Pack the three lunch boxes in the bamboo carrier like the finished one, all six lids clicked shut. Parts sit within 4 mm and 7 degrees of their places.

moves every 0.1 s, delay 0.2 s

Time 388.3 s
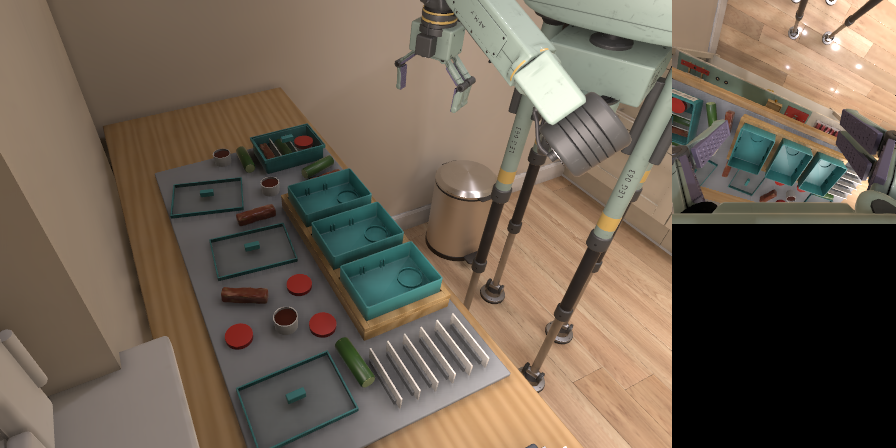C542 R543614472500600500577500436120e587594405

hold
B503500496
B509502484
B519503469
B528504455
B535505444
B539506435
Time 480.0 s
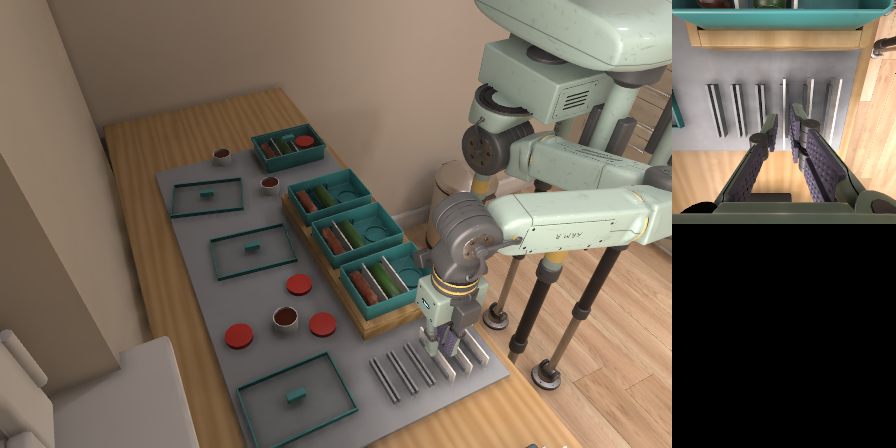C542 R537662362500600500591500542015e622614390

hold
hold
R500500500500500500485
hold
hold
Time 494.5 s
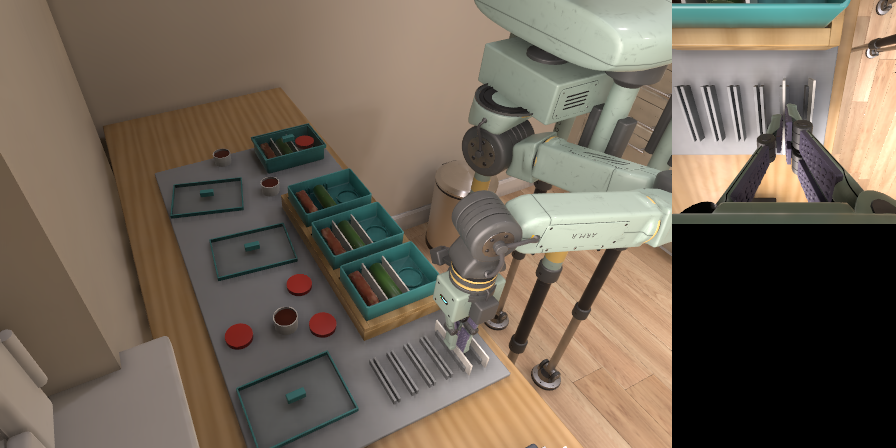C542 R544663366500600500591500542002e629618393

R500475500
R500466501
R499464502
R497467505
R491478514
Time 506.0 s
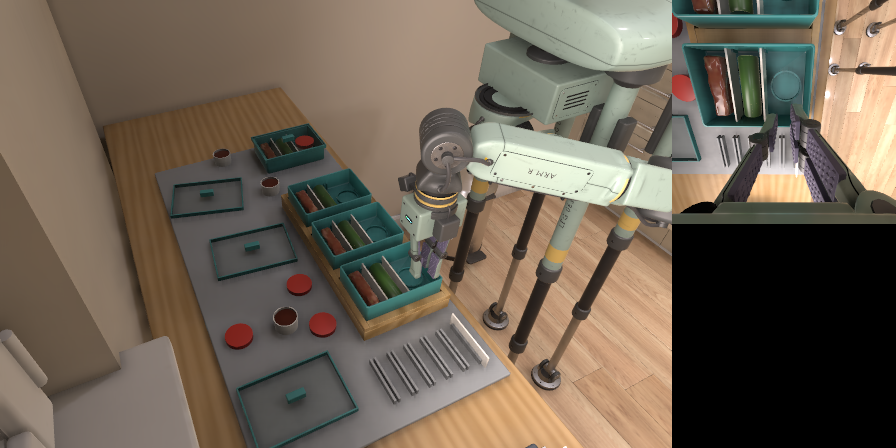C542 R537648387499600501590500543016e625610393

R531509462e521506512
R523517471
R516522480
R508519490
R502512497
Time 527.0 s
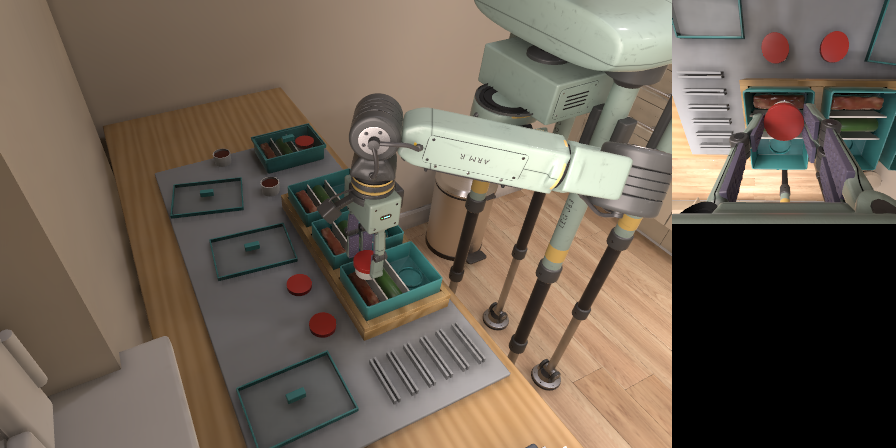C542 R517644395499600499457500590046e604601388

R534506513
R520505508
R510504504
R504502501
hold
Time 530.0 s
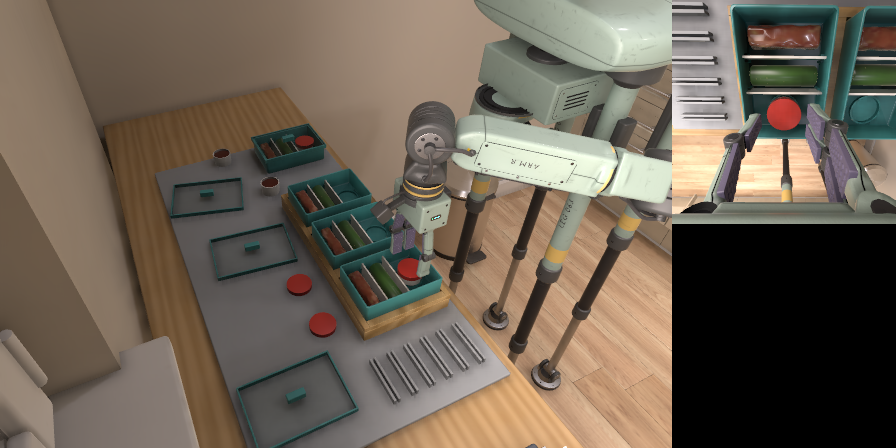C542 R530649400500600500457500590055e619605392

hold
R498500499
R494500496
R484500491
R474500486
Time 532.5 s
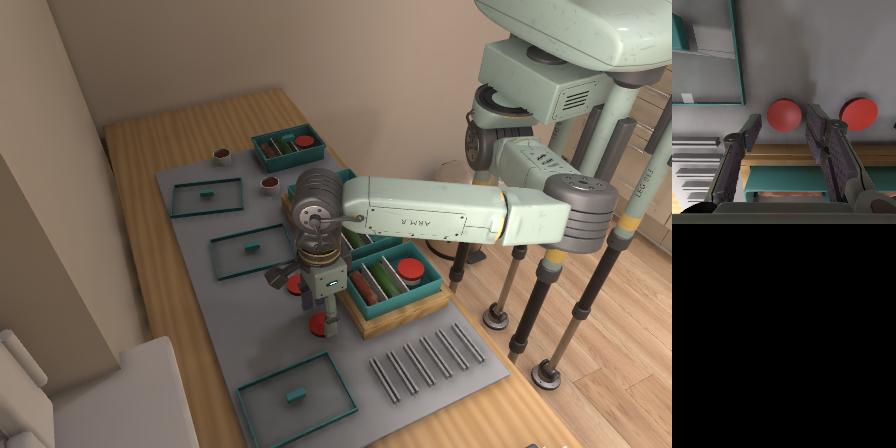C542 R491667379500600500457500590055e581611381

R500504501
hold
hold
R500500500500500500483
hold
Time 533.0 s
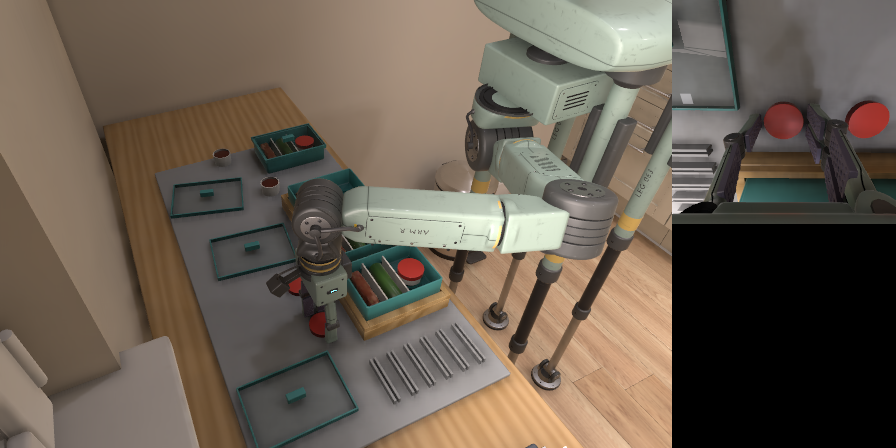C542 R491668379500600500457500590055e581612381

hold
hold
hold
hold
hold
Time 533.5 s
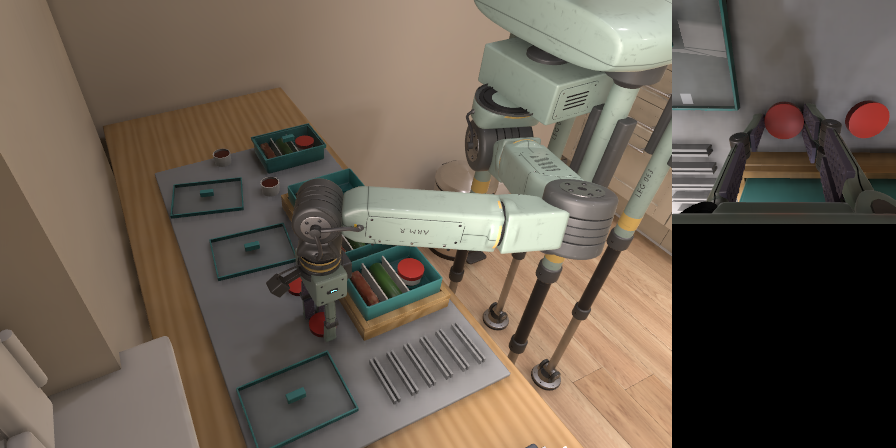C542 R491668379500600500457500590046e581612381

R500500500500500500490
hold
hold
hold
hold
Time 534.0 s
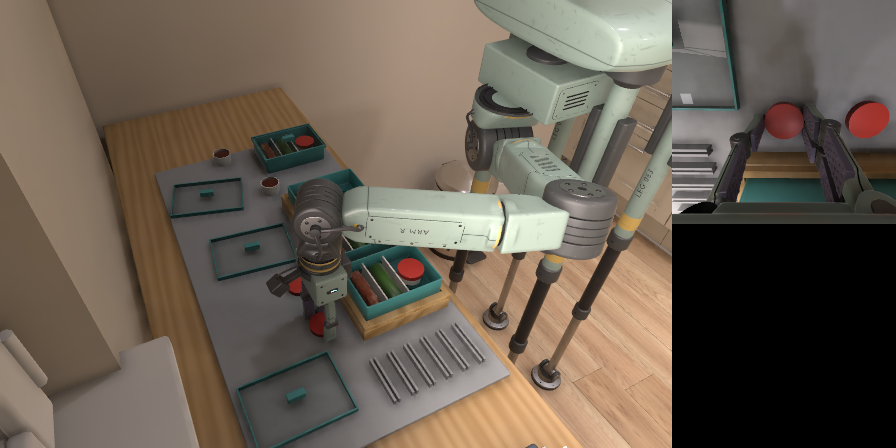C542 R491668379500600500457500590046e581612381

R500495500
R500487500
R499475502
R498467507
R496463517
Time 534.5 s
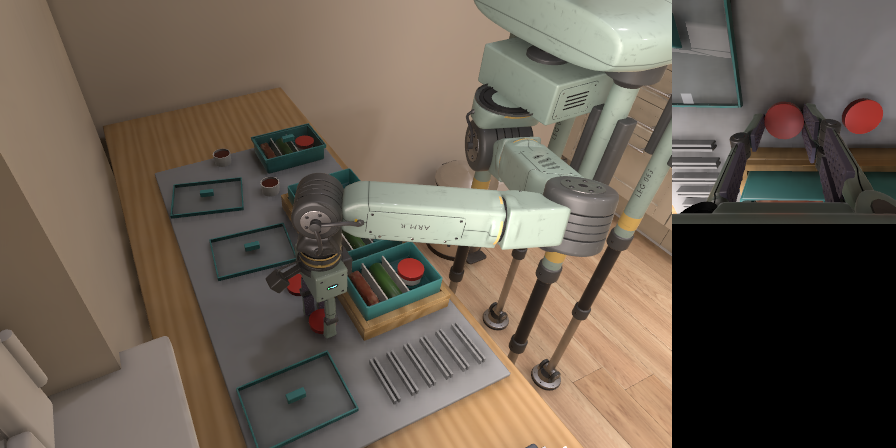C542 R490661379500600500457500590047e581610381

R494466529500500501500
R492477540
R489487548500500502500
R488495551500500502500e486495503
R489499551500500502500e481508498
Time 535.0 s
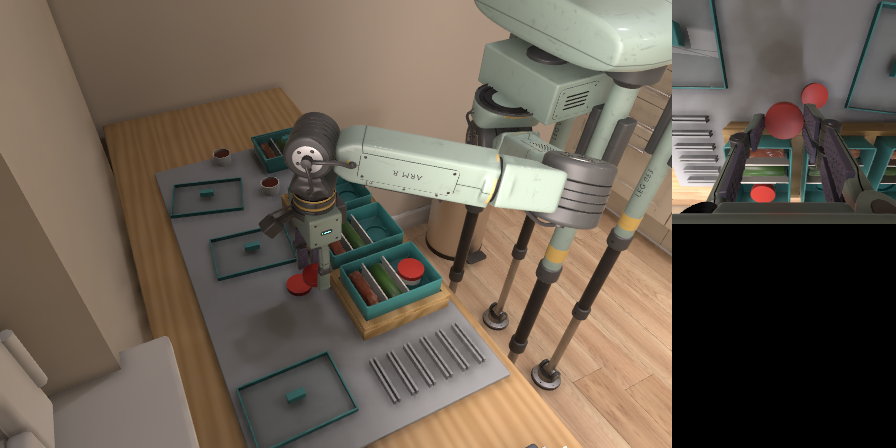C542 R487648396498600499457500590047e577601385

R488500553e477509498
R488501553501500502500
R488500554500500502500
R489500553500500502500e469505504
R488500551500500502500e466508505
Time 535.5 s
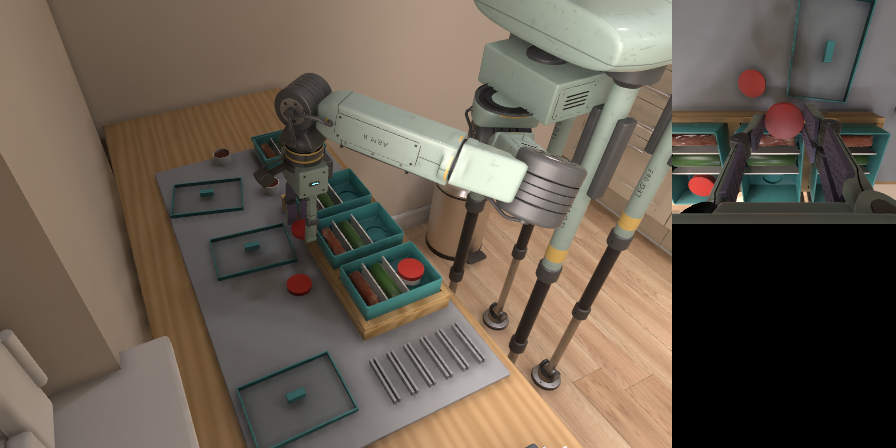C542 R481648424495600499457499590046e565601387

R488501551501500502500
R488500553500501502500e464500513
R488500554500501502500e460506513
R488500553501500502500e461502517
R489501549501500502500e468494520
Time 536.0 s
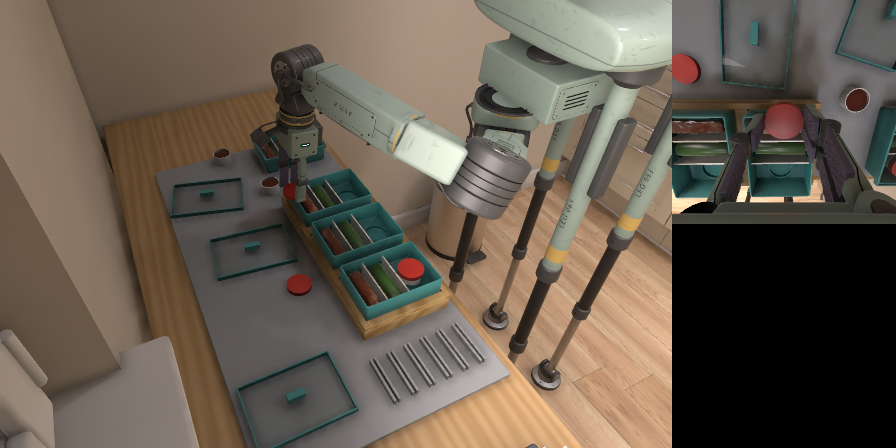C542 R475648452491600498457498590046e545603392

R491505544500500502500e470499519
R492511534500500502500e470515513
R495518521e479519506
R497522510e490514501
R499518504
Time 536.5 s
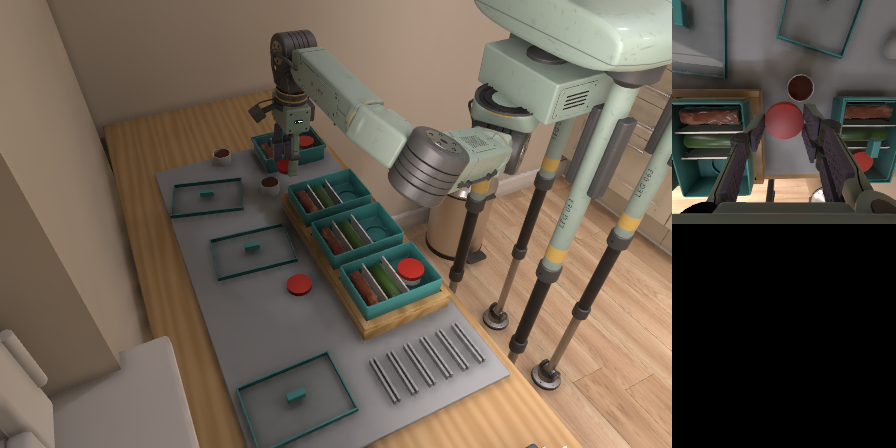C542 R470654473488599498457496590046e529606401

R500512501
R500506500
hold
hold
hold
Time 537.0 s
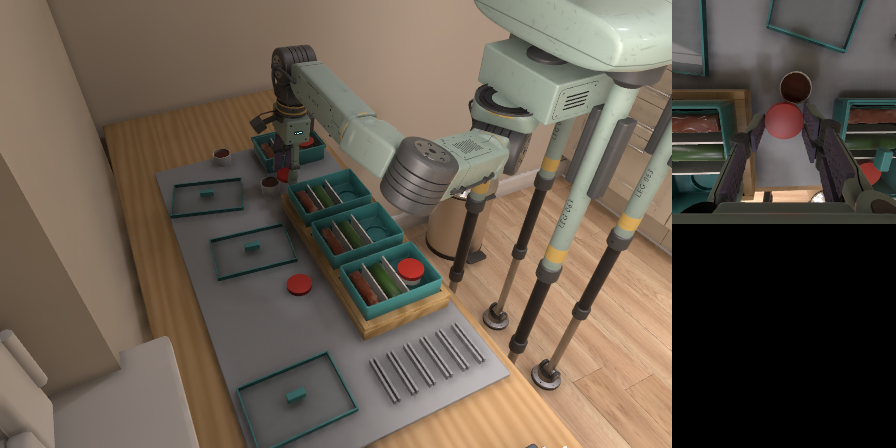C542 R470659474488599499457496590046e528608400

R489501499
R478503499
R476505499
R481505499
R489504499
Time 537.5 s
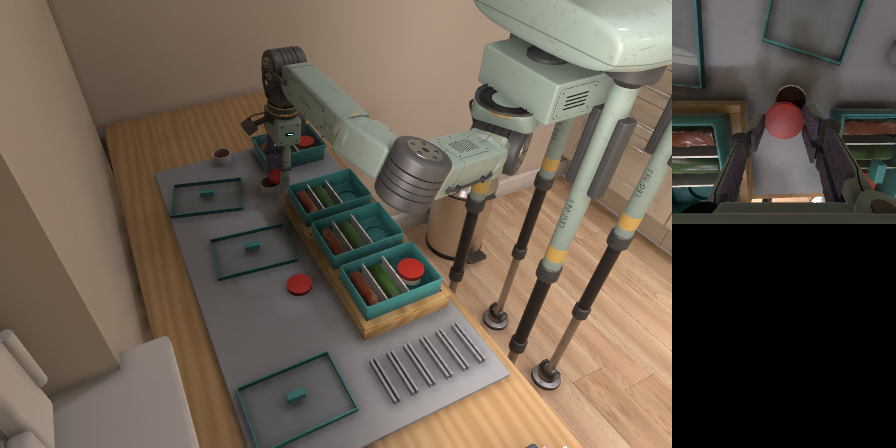C542 R463660473489599499457496590046e525609403

R496504500
R500503500
R500502500
R498501500
R497501500
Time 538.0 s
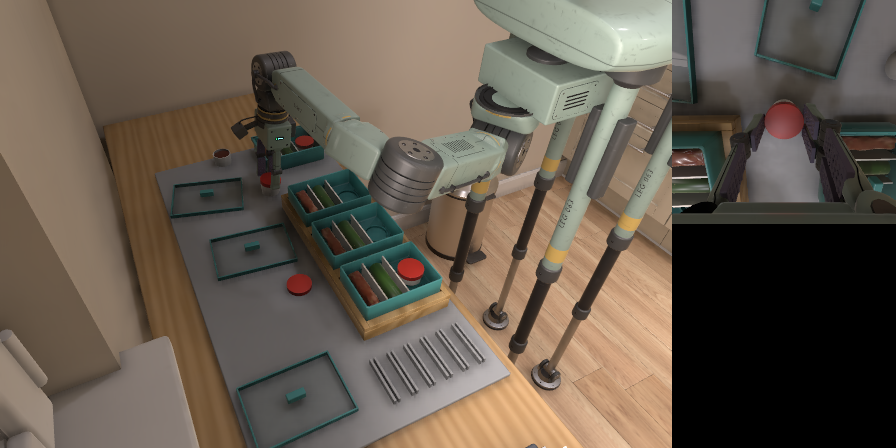C542 R460661473488599499457496590046e523610403

hold
R499501500
R499502500500500498500
R499503500501500495500
R499503500501500493500
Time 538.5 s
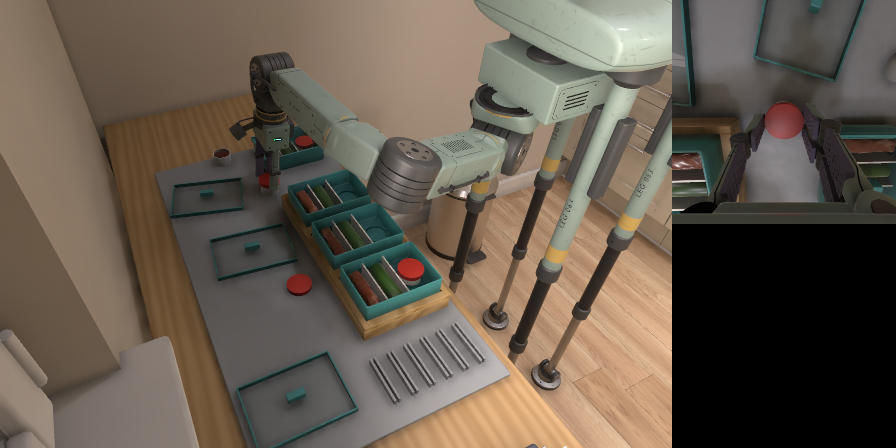C542 R459662473490600499457497590046e523611404

R499502500500500494500
R500501500500500495500
R500501500500500496500
hold
R500501500
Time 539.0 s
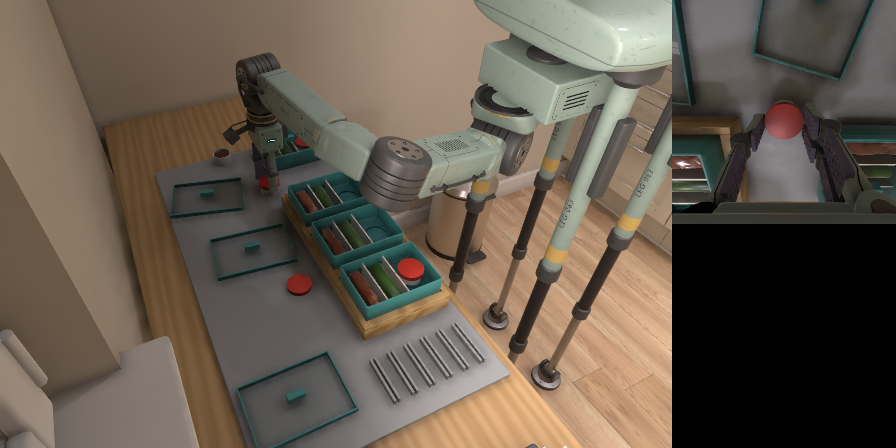C542 R459663473499600500457500590046e519612407

hold
hold
R500504500
R500508500
R500511500
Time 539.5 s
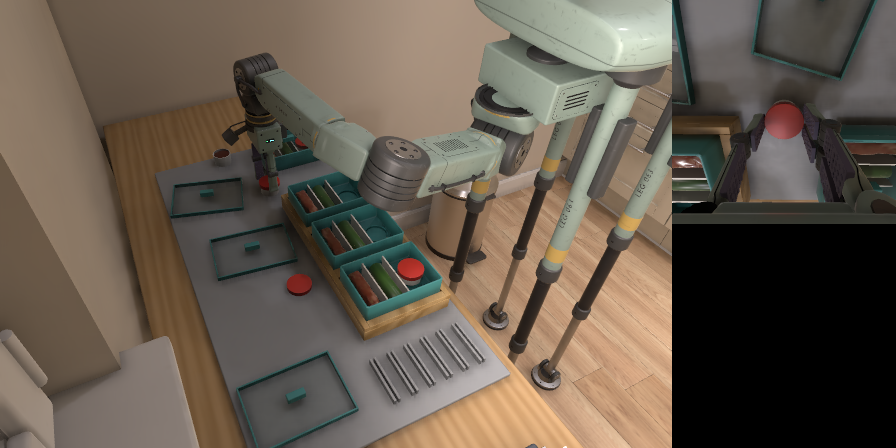C542 R459663473500600500457500590046e519612407

R500513500
R500514499
R500514500
hold
hold
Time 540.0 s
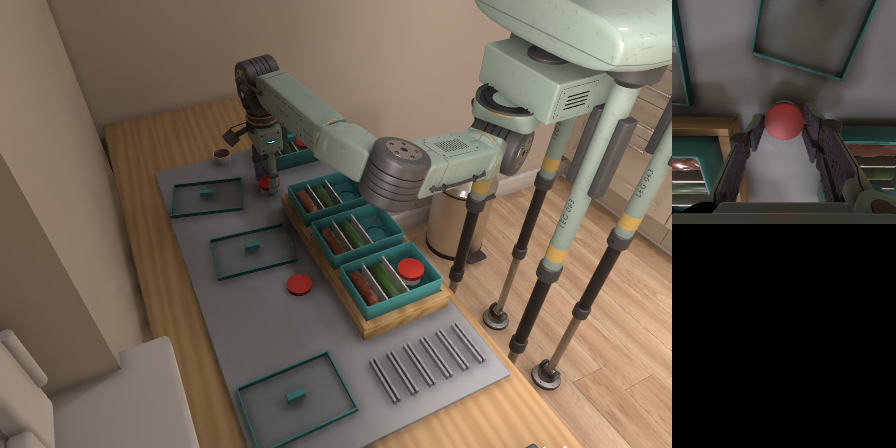C542 R459664473499600499457500590046e519612406

hold
R500504500
R500497500
R500491500
R500484500
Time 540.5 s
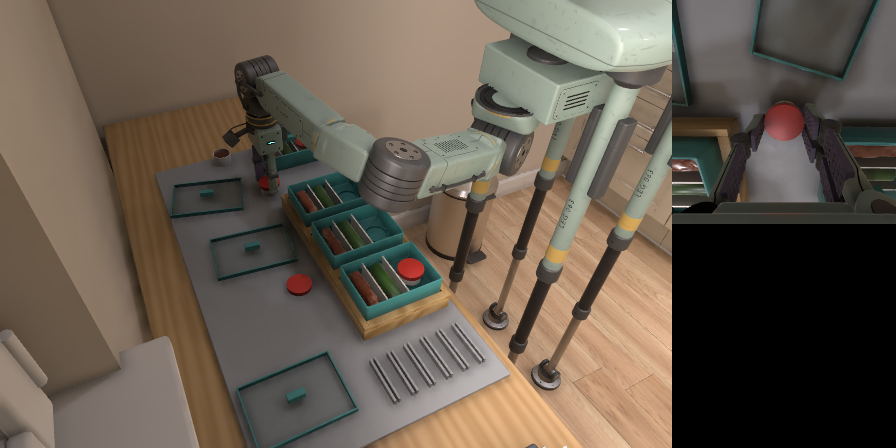C542 R459664473500600499457500590046e519612407

R500473500
R500465499
R504462497
R510468493e509489497
R520480484
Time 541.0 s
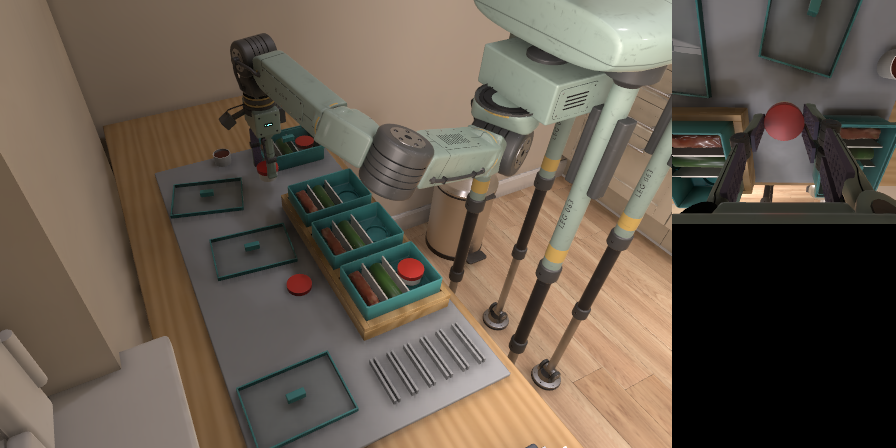C542 R460648472500600500457500590046e521605408

R530491476
R538497470
R543500467
R545501466
R545500466
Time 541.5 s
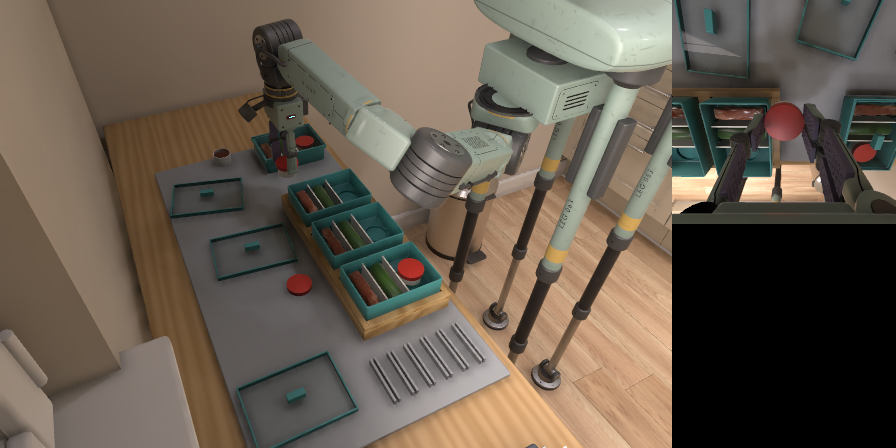C542 R478644458499600500457500590046e537604396

R546500466
R545500466e556501480
R544501466e559501484
R544501466e560505487
R541503469e560501494
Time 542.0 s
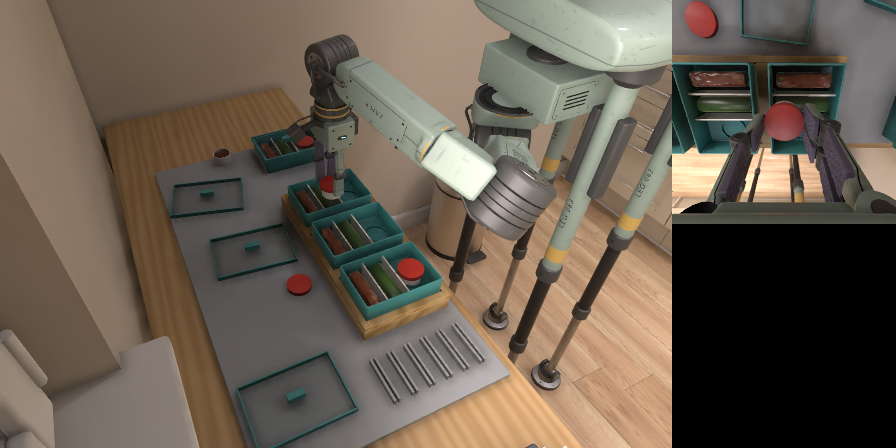C542 R502644440499600500457500590046e565607384

R537504472e557502497
R527505479e540505499
R516505487e525501501
R507503494e513497502
Re505496502
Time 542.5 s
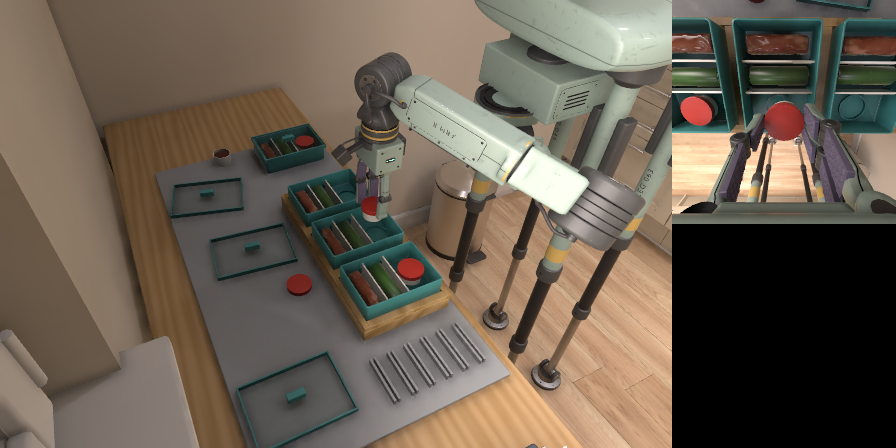C542 R516646429500600500457500590046e590609382

hold
hold
R500506500
R500512501
R500515500
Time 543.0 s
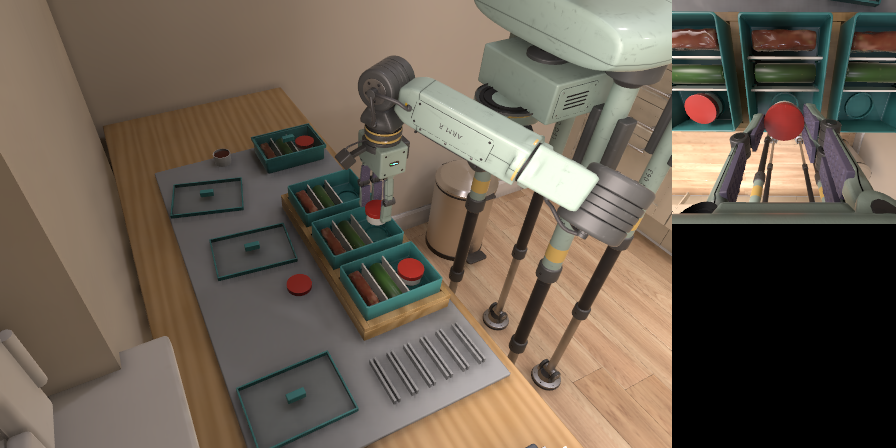C542 R517647428500600499457501590046e591608383

R500516500
R500516500
R500515500
R500511500
R500507500
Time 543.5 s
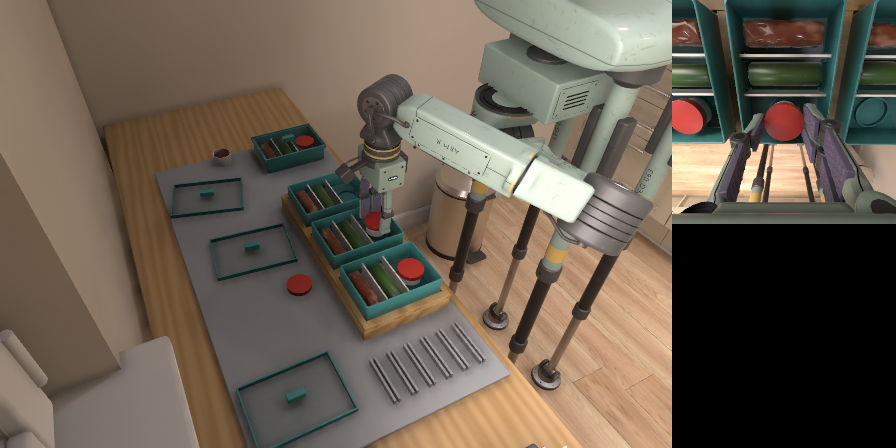C542 R517655429500600500457500590046e591612381

R500503500
hold
hold
R500500500501500500510
R500500500501500500509
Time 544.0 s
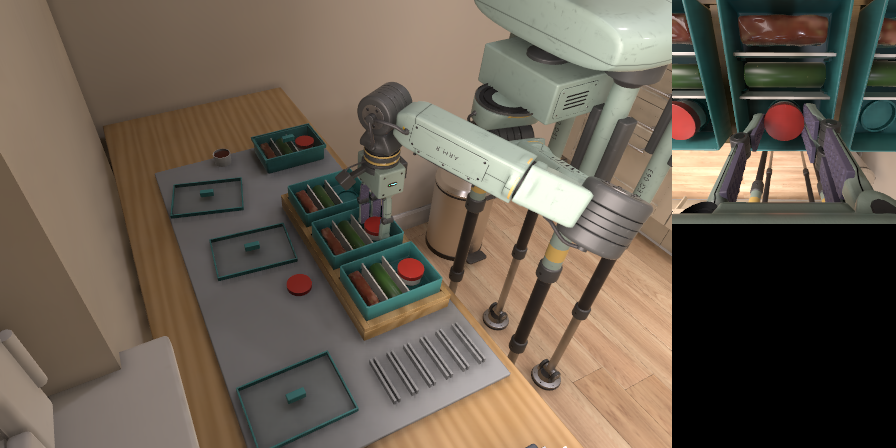C542 R517657429500600499457500590046e592613381

hold
hold
R500498500
R500493500
R500486500
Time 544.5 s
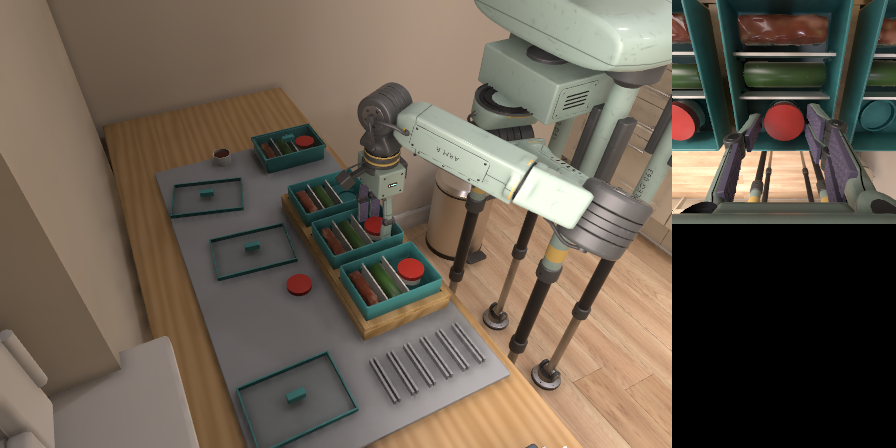C542 R517656429500600500457500590055e592613381

R500480500
R500481500
R500489500
R500496500
hold
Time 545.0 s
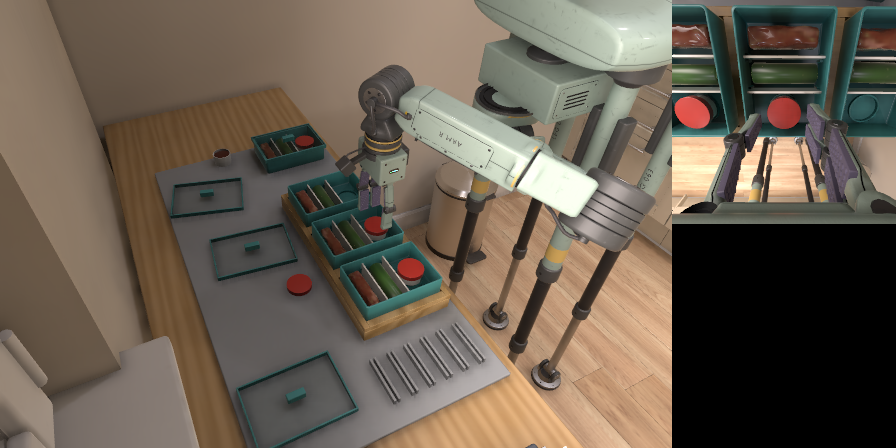C542 R517649429500600500457500590055e592609382

R499500499
R496501497
R489500492
R479500485
R470500478
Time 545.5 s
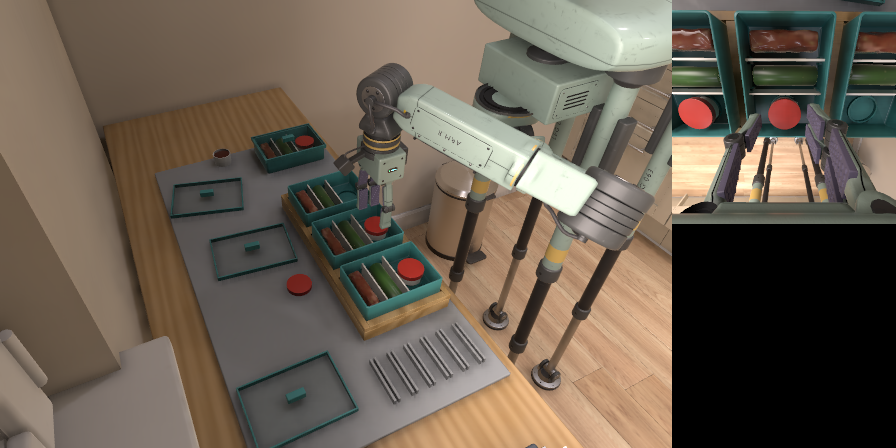C542 R514649427500600500457500590055e590609382

R462500472
R458500469
R457500468e469504499
R457501468
R459503470
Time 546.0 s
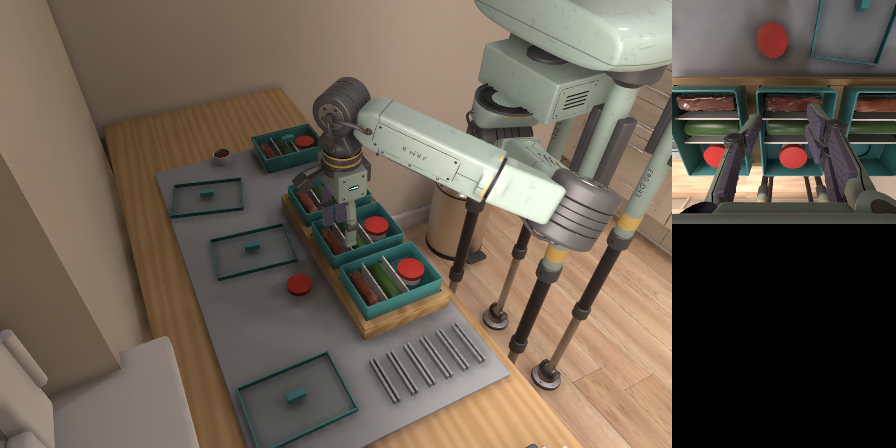C542 R493649411501600501457499590055e577610381

R467508476
R477515483
R486522489
R494527495
R498524500
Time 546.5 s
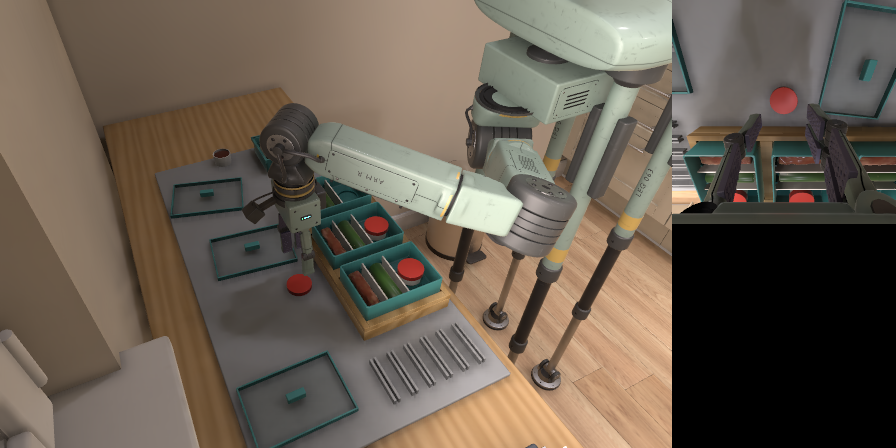C542 R480655401501600501457500590055e565613382

R500517501
R500509501
hold
hold
hold
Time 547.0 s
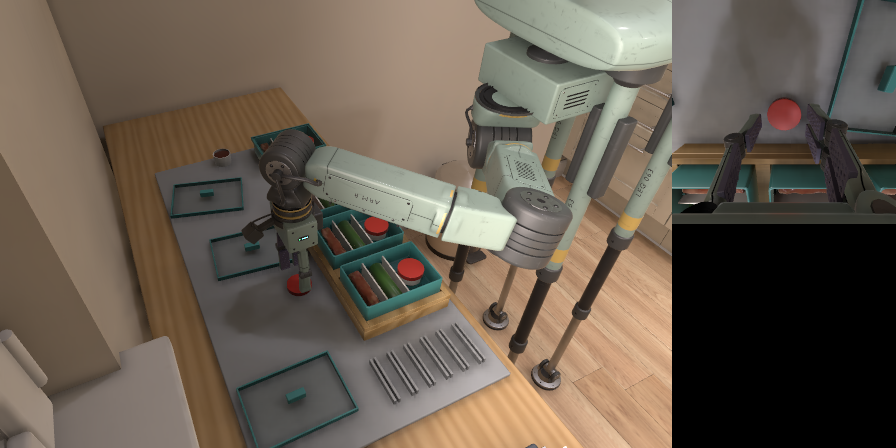C542 R479663401500600500457500590055e566617381

R500508500
R501516501
R501516501
R500509501
R500504500
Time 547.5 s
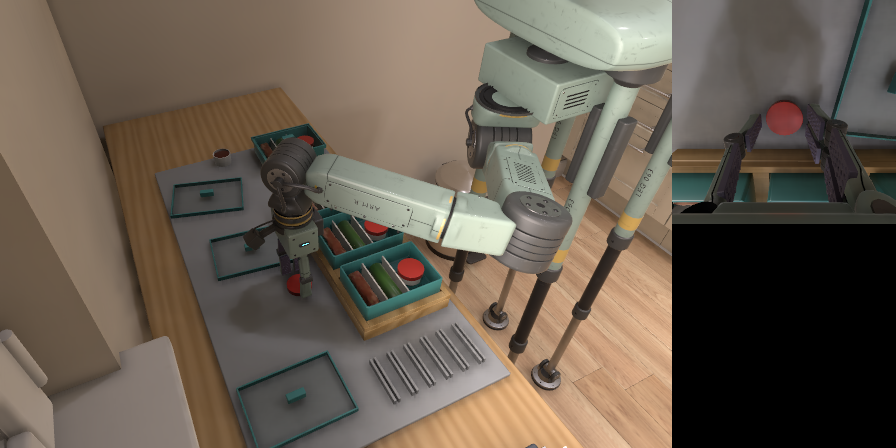C542 R479668401500600500457500590055e566619380

hold
hold
R500500500500500500483
hold
hold
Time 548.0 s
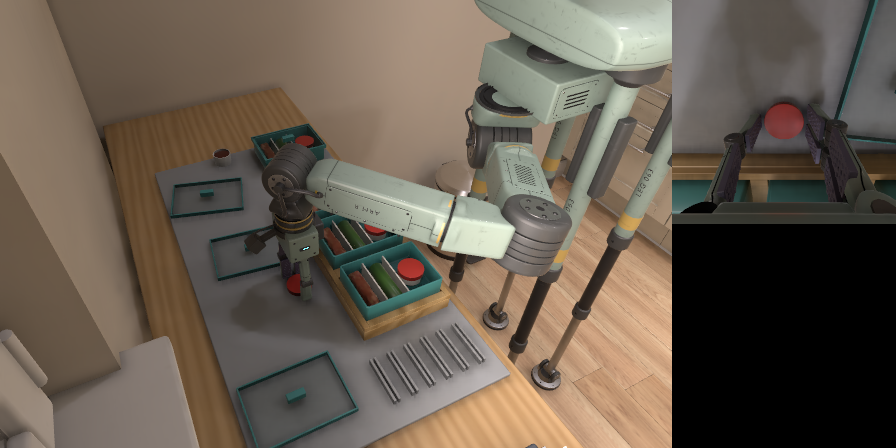C542 R479668401500600500457500590054e566620380

hold
hold
hold
hold
hold
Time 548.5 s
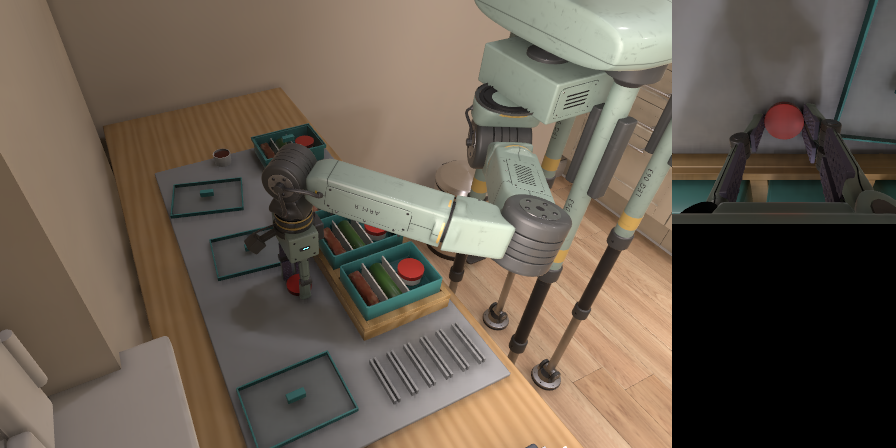C542 R479669401500600500457500590046e566620380

hold
hold
R499494501
R498487504
R495476513
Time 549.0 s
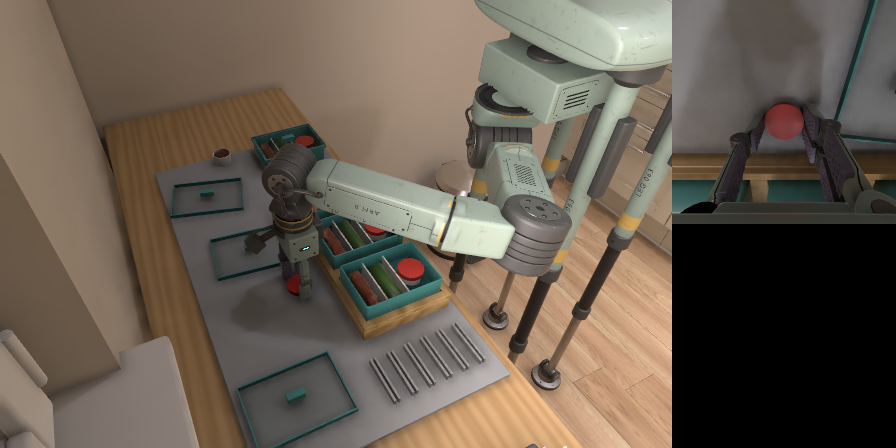C542 R479667402500600500457500590046e566619380

R491469523500500501500
R486472535
R482479544500500501500
R480489549500500501500e469492512
R480497549501500502500e469497512
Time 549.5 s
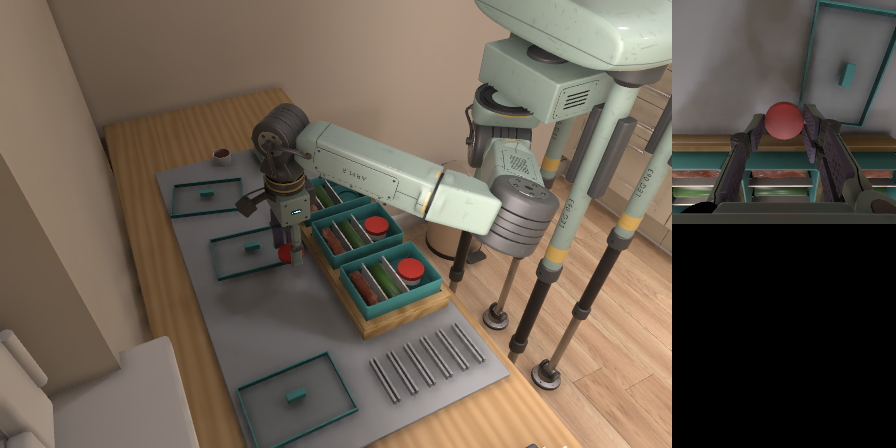C542 R472654419498600500457500590046e557611384

R480500550501500502500e469497513
R480500550501500502500
R479500552500500502500
R479500551500500502500
R479500551501500503500
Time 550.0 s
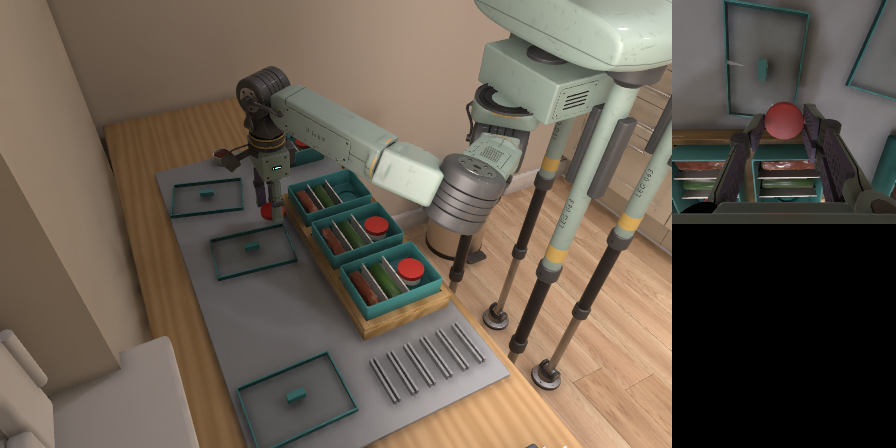C542 R462654445495600500457498590046e539608393

R480500550
R480500550501500502500
R479500550501500503500
R480500549
R480500551501500502500
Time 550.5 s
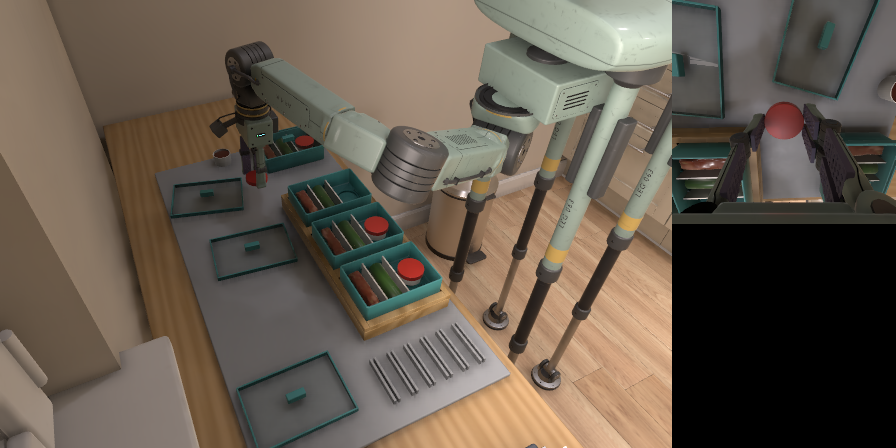C542 R452654470492600501457496590046e522605407

R479501550500500502500e471502536
R480502548500500503500
R484506540
R488510529501500502500
R493510516
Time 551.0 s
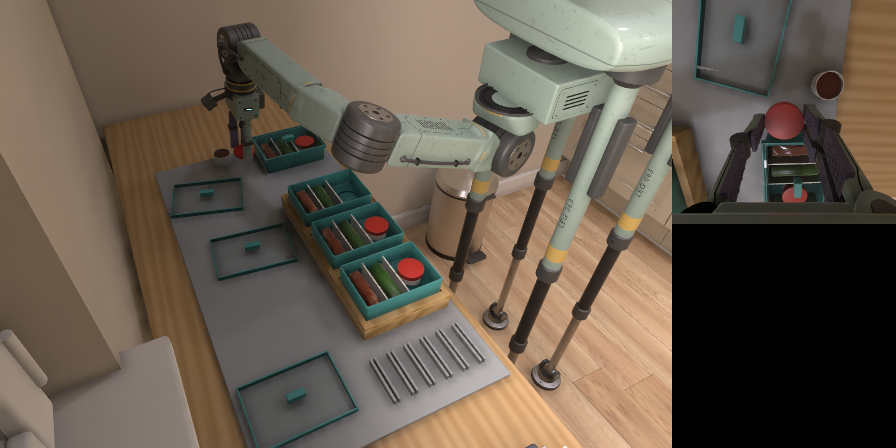C542 R441656497489599501457494590046e507606426

R497508506
R499504502
hold
hold
hold
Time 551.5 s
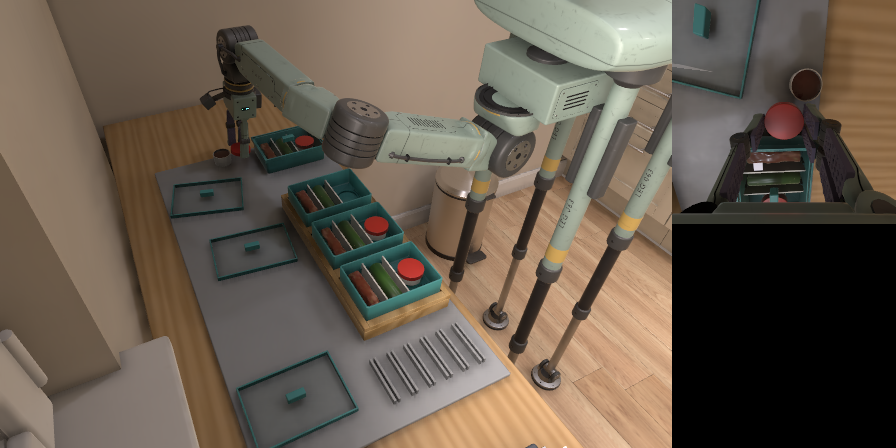C542 R440658500488599502457493590046e505608429

R486501502
R473503505
R470505506
R475505504
R486505502
